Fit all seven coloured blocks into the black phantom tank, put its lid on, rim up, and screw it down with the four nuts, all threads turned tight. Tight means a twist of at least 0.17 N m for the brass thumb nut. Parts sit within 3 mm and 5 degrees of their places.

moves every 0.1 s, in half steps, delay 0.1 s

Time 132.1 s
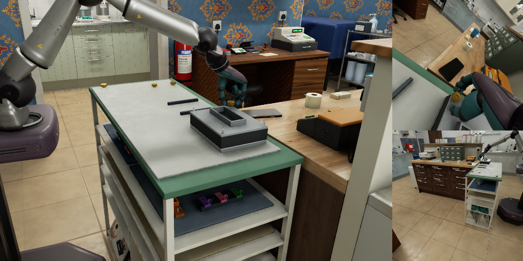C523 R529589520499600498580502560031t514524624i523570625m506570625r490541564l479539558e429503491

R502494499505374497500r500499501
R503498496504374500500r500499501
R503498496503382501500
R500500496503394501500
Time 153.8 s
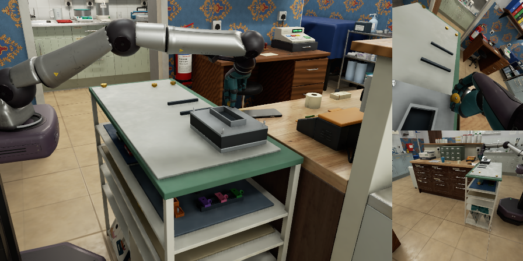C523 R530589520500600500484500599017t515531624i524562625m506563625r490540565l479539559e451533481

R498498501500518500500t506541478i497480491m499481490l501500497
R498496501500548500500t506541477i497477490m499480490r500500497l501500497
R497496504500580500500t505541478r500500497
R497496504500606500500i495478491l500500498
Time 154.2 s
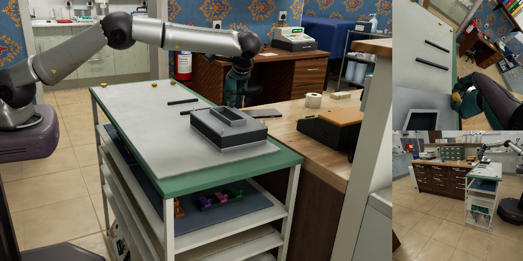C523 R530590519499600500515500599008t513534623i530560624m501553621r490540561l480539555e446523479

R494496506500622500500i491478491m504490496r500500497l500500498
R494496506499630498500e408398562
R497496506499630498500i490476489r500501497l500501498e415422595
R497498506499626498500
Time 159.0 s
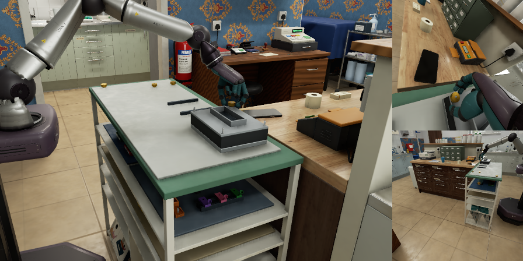C523 R530589520500600500596500473034t515522625i524571626m506571625r490541565l479539560e418510526

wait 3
R500498496
hold
hold
R501500497
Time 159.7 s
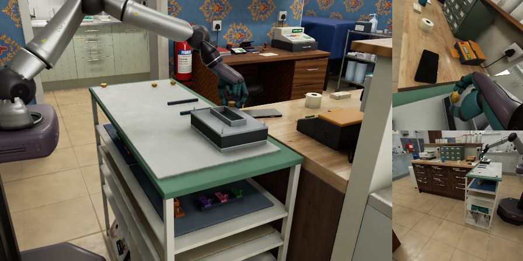C523 R530589520501600500596499473034t515522625i524571626m506571625r490541565l479539560e418510526

hold
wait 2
R501498497501500502500
Rt500506500i500493500m500494500
R504498498t500513500i500487500m500488500
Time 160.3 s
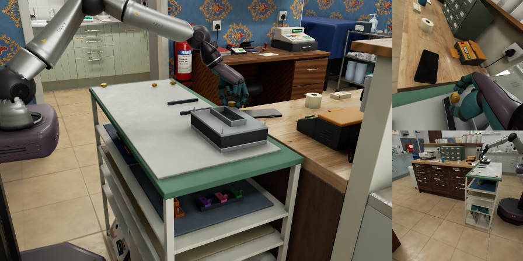C523 R530589520500600500596500473034t515522625i524571626m506571625r490541565l479539560e418510526

R501498497i500487500m500488500
Rt500505499i499497499m500498499
Rt502519493i498493497m500495496r500500499l500501498
Rt504535483i497485493m499487492r500500497l500500497
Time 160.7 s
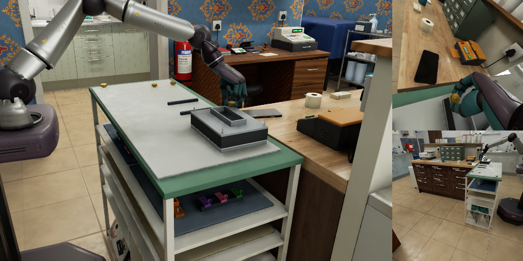C523 R530589520500600500596500473019t515529625i524562626m506563625r490541565l479539560e419511526

R501498497500504500500t506543476i497479490m499481490
R501498497500530500500r500500497l501500497
R501496497500560500500t506542477i496477490m499480490r500500497
R501496497499576498500i495479491l501501498
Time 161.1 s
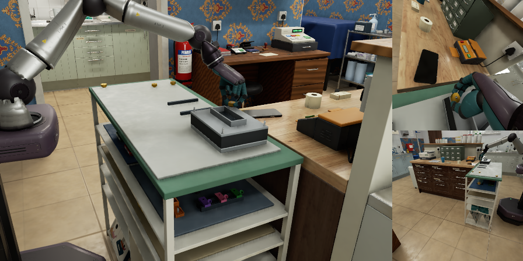C523 R530590520499600501593501463015t515531624i526561624m508562624r490541562l479539556e419515530

R502496499499578498500t507543477r500500497l500500498
R500496500499570498500t510544476i492483493m494479490l500500498
R498496496500560500500
R496496493498552501500t517543476i495482492m494477488r499501498l500501498
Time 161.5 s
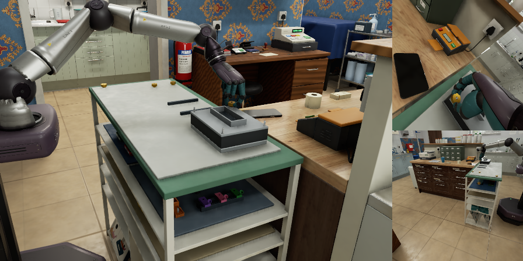C523 R531590520500600501568500427013t506532623i525558624m511563625r491540559l479540553e422526538

R496496493498548501500
R496498493498548501500t519542476m496476487
R495498491501548502500t520542476r500501499l500501499
R495496491501548502500
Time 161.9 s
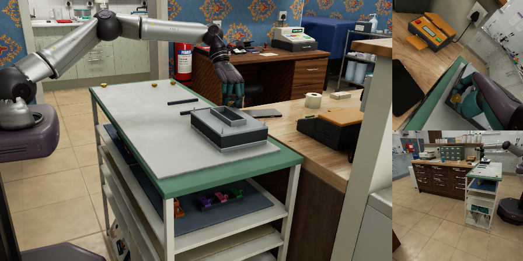C523 R531590520500600500545500410013t507533623i523559625m504562624r490541557l479541552e428534537

R496496493501548502500t520542476i496479490m502480490r500501499l500501499
R496496493500548500500
R496496493500546500500
R501496497500532500500i503475489m501485492r500501499
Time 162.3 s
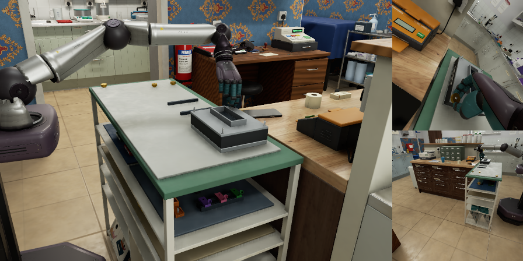C523 R530590520500600500518500402012t511532623i516563625m504556623r490542556l478542551e435540532

R505498497t513541476i504474489m500489494
Rt502525485i502481492m500497500
Ri499479491
Rt495491506i501500500m501512509r500497510l501497508
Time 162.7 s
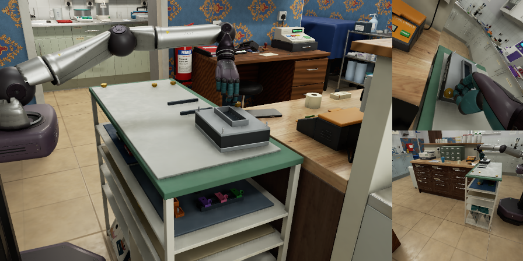C523 R530589519500600500507500400000t519554616i523557624m505542616r490543556l478542551e439543529

Rt498497503i500497499m500509507r500498506l501498505
Rt499490504i501499499m501512506
Rt498478506i501506500m501517504r500500502l500500502
Rt497470507i501510500m501519503r500499503l500499503
